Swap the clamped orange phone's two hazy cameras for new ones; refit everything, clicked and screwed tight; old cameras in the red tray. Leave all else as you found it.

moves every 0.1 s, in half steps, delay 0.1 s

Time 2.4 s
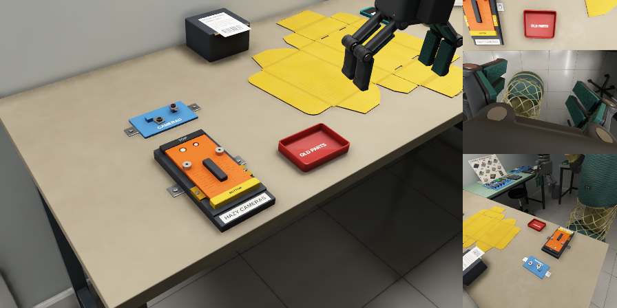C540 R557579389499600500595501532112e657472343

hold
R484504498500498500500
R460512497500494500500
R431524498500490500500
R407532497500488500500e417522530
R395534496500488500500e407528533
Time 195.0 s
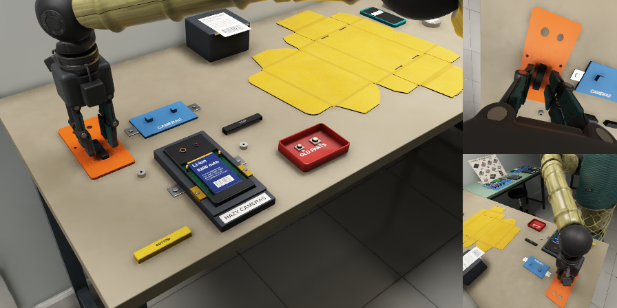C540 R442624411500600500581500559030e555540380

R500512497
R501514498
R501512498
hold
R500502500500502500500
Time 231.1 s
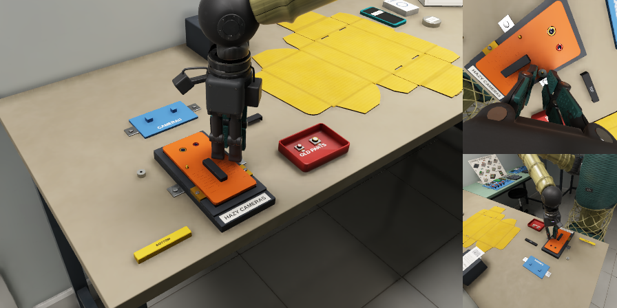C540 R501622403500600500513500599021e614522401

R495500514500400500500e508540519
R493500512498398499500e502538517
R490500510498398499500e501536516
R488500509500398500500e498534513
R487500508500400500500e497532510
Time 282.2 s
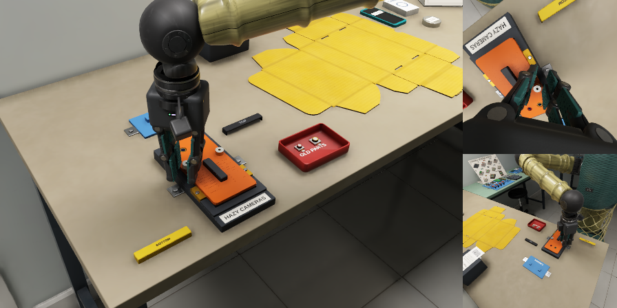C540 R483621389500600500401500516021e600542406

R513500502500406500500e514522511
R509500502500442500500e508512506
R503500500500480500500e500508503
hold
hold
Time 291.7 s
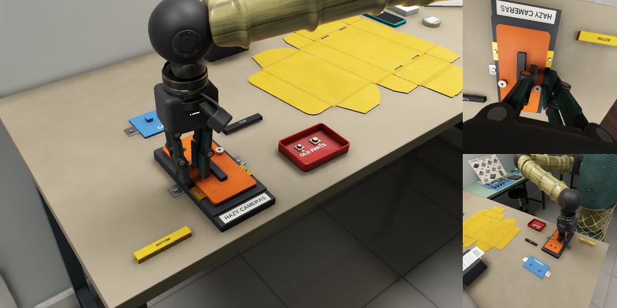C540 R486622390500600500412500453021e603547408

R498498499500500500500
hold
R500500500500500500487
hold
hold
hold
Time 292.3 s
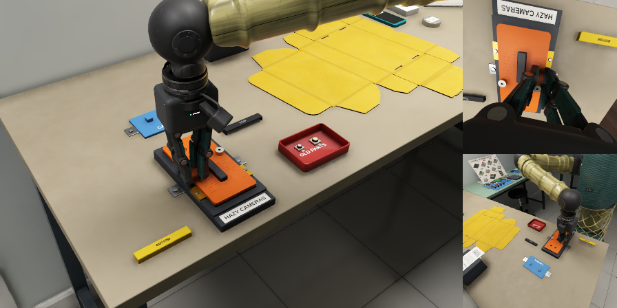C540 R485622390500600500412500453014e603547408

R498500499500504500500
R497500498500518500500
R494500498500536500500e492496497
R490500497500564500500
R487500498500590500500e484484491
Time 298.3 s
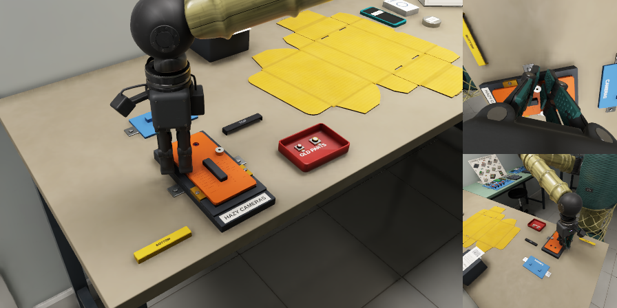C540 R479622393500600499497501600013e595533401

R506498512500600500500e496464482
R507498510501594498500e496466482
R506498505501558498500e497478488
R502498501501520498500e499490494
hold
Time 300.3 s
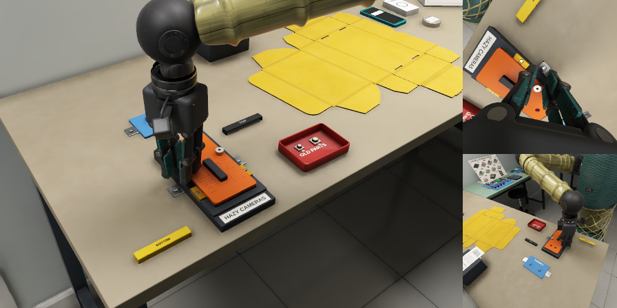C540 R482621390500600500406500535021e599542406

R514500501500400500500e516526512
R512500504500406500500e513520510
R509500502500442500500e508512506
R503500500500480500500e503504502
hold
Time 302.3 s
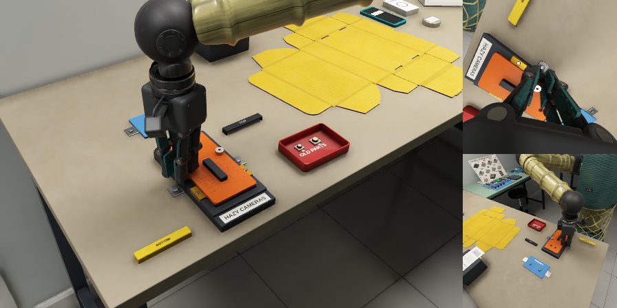C540 R481622390500600500422500562014e598541405

R492500511502602501500e491470486
R495500514502600501500e491470486
R498500513500600500500e492472487
R500500513500602500500e495472486
R502500514503602500500e496468485
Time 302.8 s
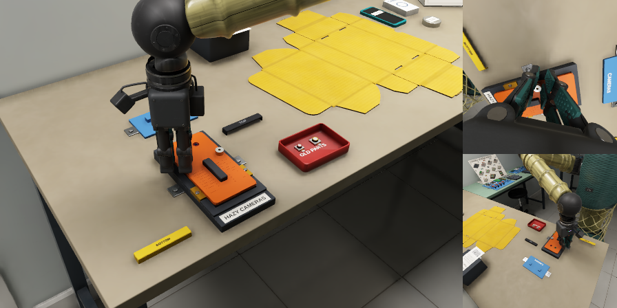C540 R479622394500600499507501600014e595533401

R506500512501602498500e495466484
R507500510501594498500e498466483
R505498506501558498500e498478489
hold
hold
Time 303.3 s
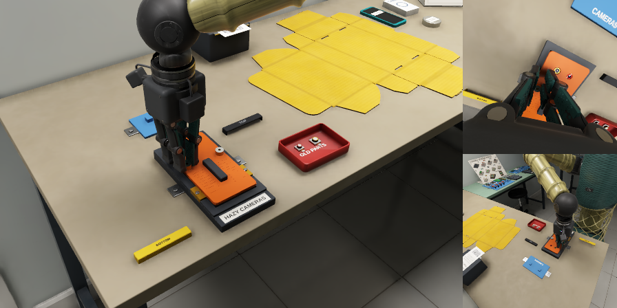C540 R480622397500600499573501569014e595526398

hold
hold
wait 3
R498498499500484500510
R496498495500462500507
R494498491500434500500e504522511
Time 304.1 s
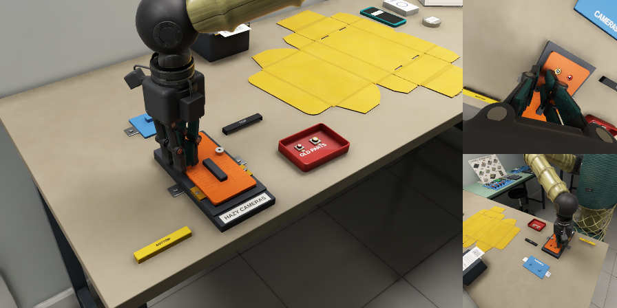C540 R480622396500600500569500572014e595526398

R494500488500410500500e505534516
R495500486500400500500e505534516
R498500486500398500500e505530514
R502500484500398500500e506530515
R504500485500400500500e509528514
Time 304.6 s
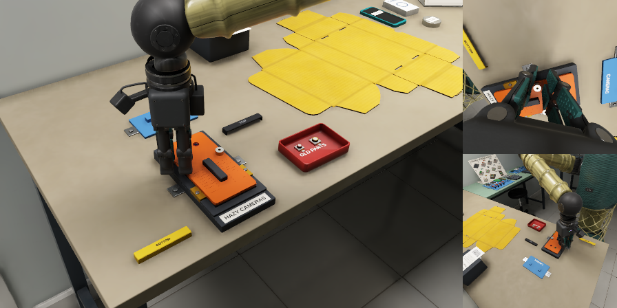C540 R479621393500600500485500599021e595533401

R507500488500400500500e512526514
R510500487498398499500e510526513
R510500490498398499500e510526513
R510500493500400500500e513524512
R512500497500400500500e516524512
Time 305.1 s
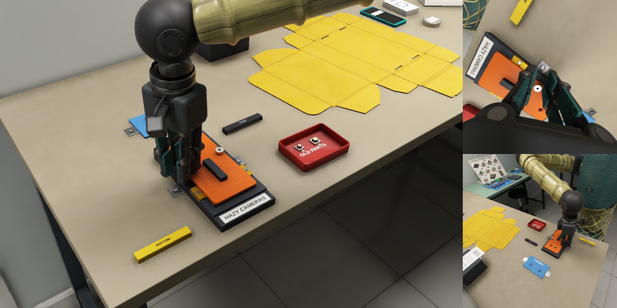C540 R482621390500600500410500544021e598541405

R515500496500398500500e516524512
R516500499500398500500e516524512
R513500502498406499500e514522511
R508500503498442499500
R502500501500480500500
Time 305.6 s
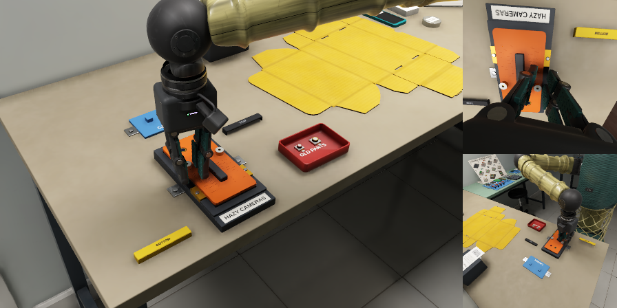C540 R485621390500600500410500457021e603547408

hold
R500500497500500500500
R498500499500500500488
hold
hold
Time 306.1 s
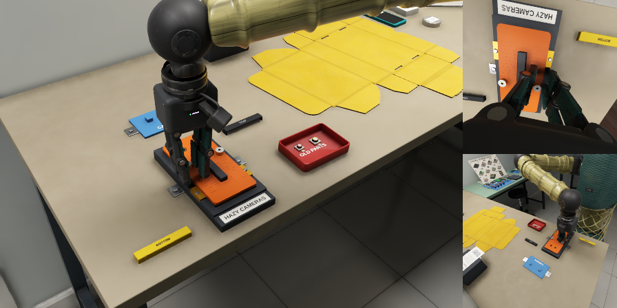C540 R485621390500600500412500453021e603548409

hold
R501500498500502500500
R498500499500518500495
R495500496500538500500e495494496
R490500497500566500500
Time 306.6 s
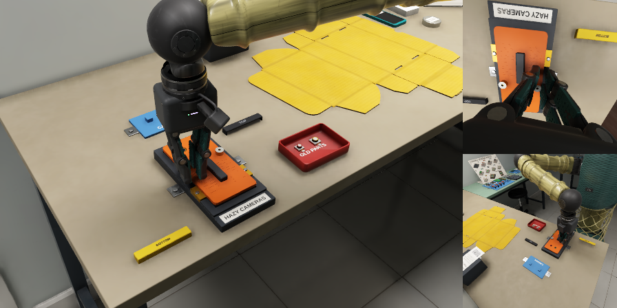C540 R485621390500600500407500462013e603547408

R487500498500588500500e487480490
R484500501500598500500e484482491
R485500504502602501500e486478489
R486500505502602501500e487476488
R488500509502600501500e487476488
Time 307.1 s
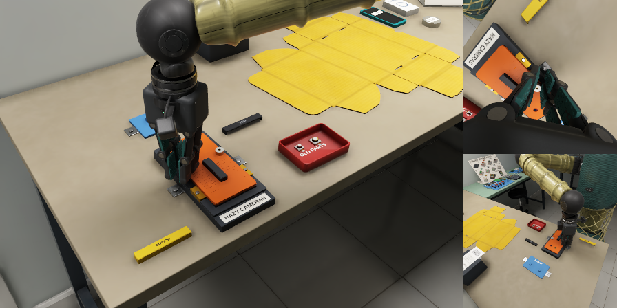C540 R481621390500600499411500546013e599542406

R490500510502600501500e490474487
R493500512500602500500e490474487
R495500514501602498500e491472486
R498500513503600500500e494470485
R502500514503600500500e495470486
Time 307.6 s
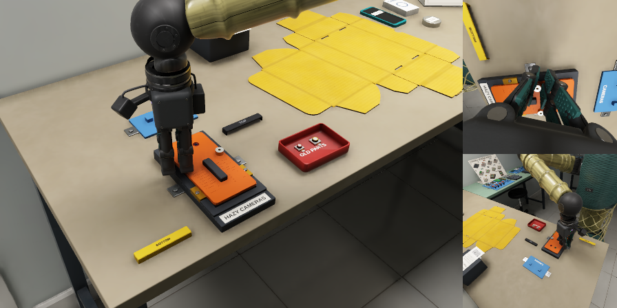C540 R479621393500600499487501599013e596535402

R504500515502602501500e496468485
R508500513501602498500e498466483
R509500512501594498500e496468485
R505498506501558498500
hold
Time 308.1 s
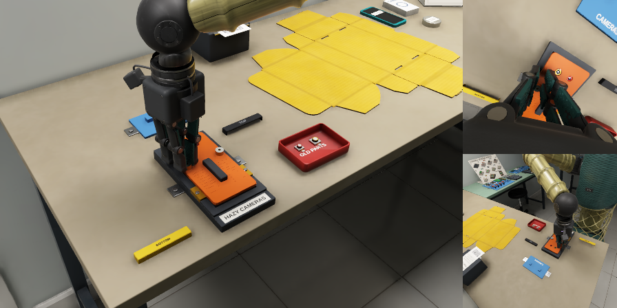C540 R480621397499600499570501571013e595527398

R500498500501502498500
hold
R500498500500498500510
R498498499500482500508
R496500495500462500500
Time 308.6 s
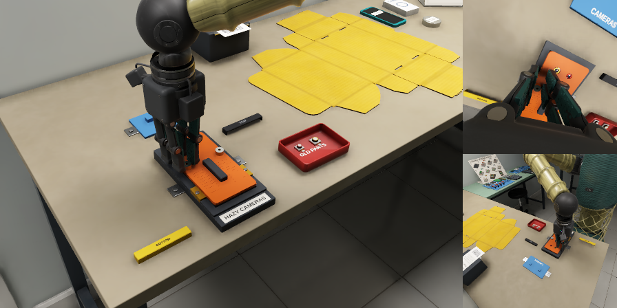C540 R480621397500600500571501570024e595526398

R494502491500434500500e502524511
R494500488500410500500e505534516
R496500485500400500500e505534516
R498500483500400500500e505530514
R501500486500400500500e505530514
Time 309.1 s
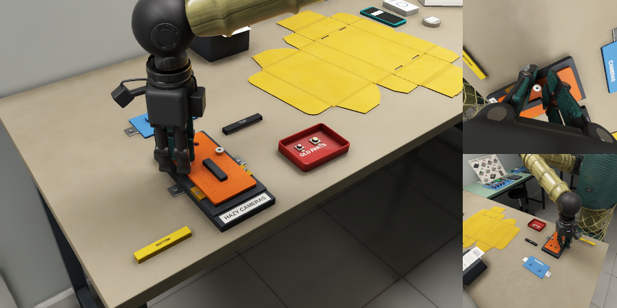C540 R479621394500600500504500600021e595532401

R504500488500400500500e509528514
R507500488500398500500e508526513
R508500486500398500500e510526513
R511500488498398499500e513524512
R513500492498400499500e513524512
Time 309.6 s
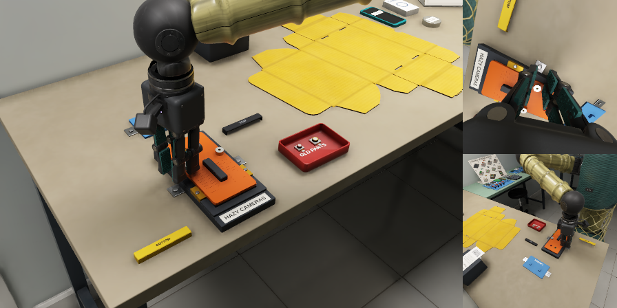C540 R480621390500600500426500567021e598540405

R512498497500400500500e516522512
R514502498500398500500e516524512
R514500501500398500500e516524512
R513500502500406500500e514522511
R509500502500442500500e508514506
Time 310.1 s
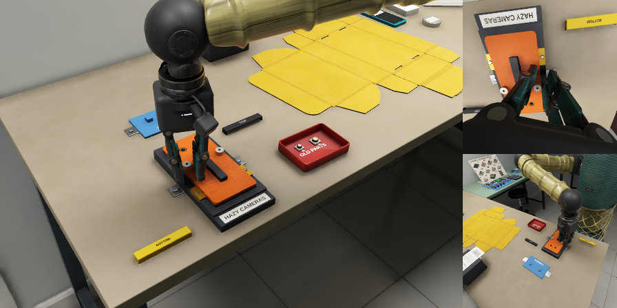C540 R485621390500600500405500469021e602546408

hold
hold
R498498499500500500500
hold
R500500500500500500487
hold
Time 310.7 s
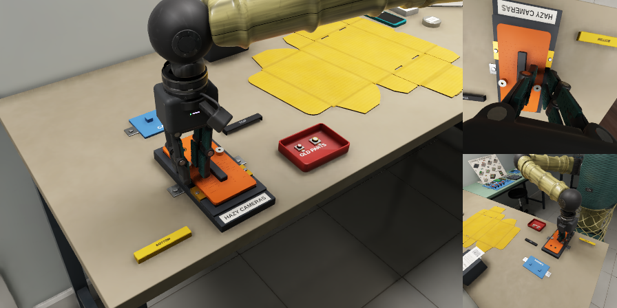C540 R485621390500600500412500453021e603548409

hold
hold
R498500499500504500500
R497500498500518500500
R495500496500536500504
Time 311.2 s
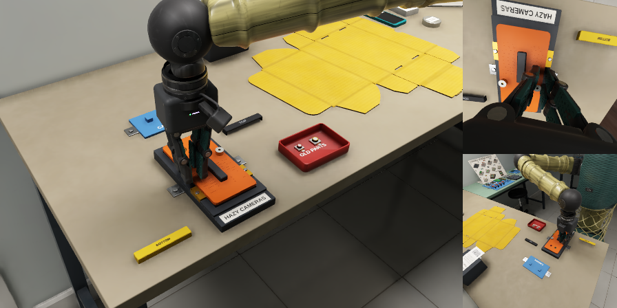C540 R485621390500600500410500456014e603548409

R490500497500564500500e489490494
R487500498500590500500e486486492
R486500499500600500500e486480489
R486500502500600500500e486480489
R486500505500600500500e487476488
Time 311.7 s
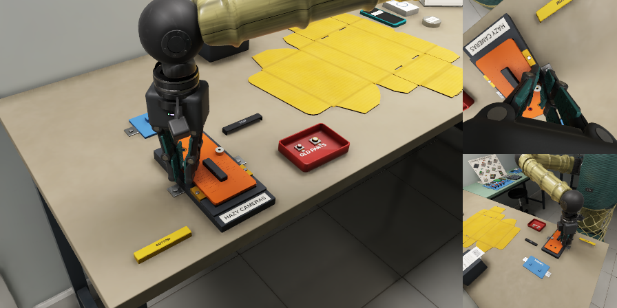C540 R482621390500600500404500528014e600544406

R488500509502602501500e487474488
R490500510502602501500e490474487
R492500511502602501500e490474487
R495500514502600501500e491476488
R498500513500600500500e492472487
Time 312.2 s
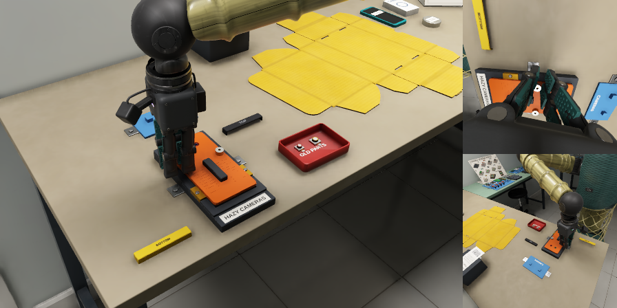C540 R480621392500600499460501592014e596537403

R499500514501602498500e494468485
R502500514503602500500e495466484
R506500512503602500500e499466484
R509500512501594498500e499468484
R505500506501558498500e498478489
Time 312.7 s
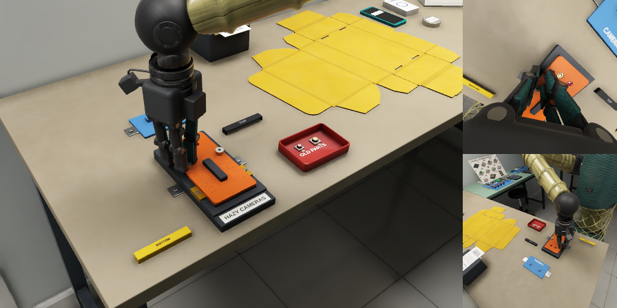C540 R480621396499600499553501585014e595529399

hold
hold
hold
R498500499500482500510
R496500495500462500507
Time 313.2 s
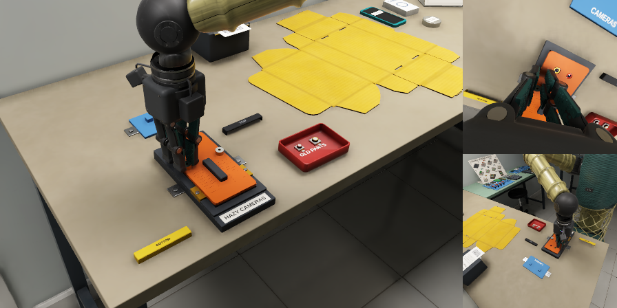C540 R480621397500600500571500570014e595526398

R494500491500434500500e502522511
R494498488500410500500e504532515
R495500486500400500500e504534515
R498500486500398500500e505530514
R501500486500398500500e505528514
